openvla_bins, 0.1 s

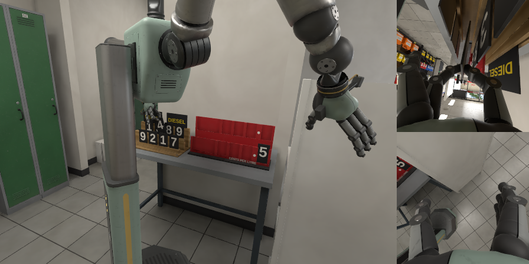R 370 7 555, 43 70 58, 49 35 -79, 126, tips 0 -75 145, 23 74 147, 0 74 147, -23 74 147. L -280 -91 1434, 59 79 -17, 46 -15 87, 0, tips 0 9 144, 23 -83 143, 0 -6 146, -23 -84 143. Base. Camera 529, 4 -96 -28

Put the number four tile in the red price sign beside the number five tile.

128 128 128 128 128 128 255 128 128 128 128 128 128 128 128 128 128 128 128 146 129 120 126 128 126 0 128 128 128 128 128 128 128 128 128 128 128 128 128 128 128
